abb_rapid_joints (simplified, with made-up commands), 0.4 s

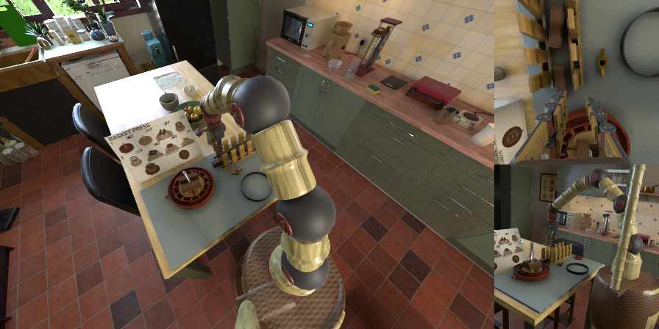R joints -11 22 21 84 1 52 86, 647 117 199, 0 1 -100, -97 -25 0, 30. Torso joints 356. Base. Camera 47 169 911, 53 -19 -83, -33 -94 0
MoveAbsJ [-10.5,22.3,21.3,84.4,0.5,51.6,85.7], v10, fine, tool0;
g_MoveTo 30.0;
Set_torso [356.0];
Set_base [0.0,0.0,0.0];

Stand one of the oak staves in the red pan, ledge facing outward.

MoveAbsJ [-8.3,23.5,22.0,84.2,0.3,50.0,82.3], v100, fine, tool0;
Set_base [0.0,0.1,0.0];
